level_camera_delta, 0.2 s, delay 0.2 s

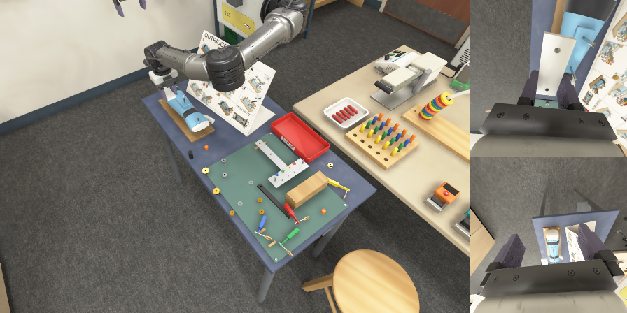R -446 586 1228, 0 100 0, 76 0 64, 94. L -274 751 884, 0 100 0, 81 0 58, 35. Base. Camera 927, 0 80 60, 100 1 0

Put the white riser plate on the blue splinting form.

R500501500500500500500 L495499504500501500465 B500500500
